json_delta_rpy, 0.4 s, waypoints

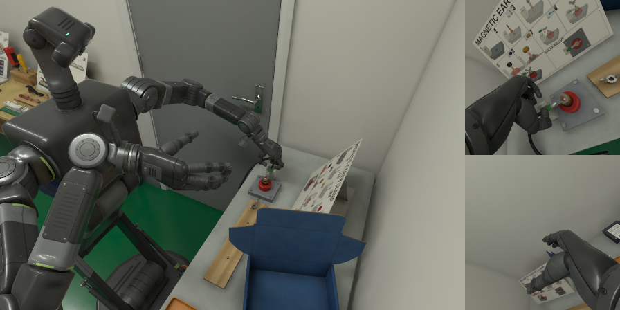R 423 -16 565, 40 90 -13, 90 -42 -14, 96, tips 15 -12 123, 21 106 124, 4 106 125, -13 107 122, -28 104 102. L 407 472 98, 1 5 -100, -100 -2 -1, 14, tips 18 -26 106, 17 -68 107, 6 -43 74, -10 -41 66, -21 -40 58. Base. Camera 678 -413 962, -34 67 -66, 89 45 0

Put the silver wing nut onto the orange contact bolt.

{"right": {"position": {"x": 0.0, "y": 0.3, "z": -0.1}, "thumb": {"thumb_x": 0.0, "thumb_y": 0.1, "thumb_z": 0.0}}, "left": {"position": {"x": 0.2, "y": -0.1, "z": 6.8}, "rotation": {"roll": 0.0, "pitch": 0.1, "yaw": 0.0}, "grip": 0.17, "thumb": {"thumb_x": 0.0, "thumb_y": 1.8, "thumb_z": 4.0}, "index": {"index_x": -1.0, "index_y": -3.5, "index_z": 5.5}, "middle": {"middle_x": 0.0, "middle_y": -0.7, "middle_z": -0.2}, "ring": {"ring_x": 0.0, "ring_y": 0.7, "ring_z": -0.1}, "little": {"little_x": 0.0, "little_y": 1.0, "little_z": 1.0}}}
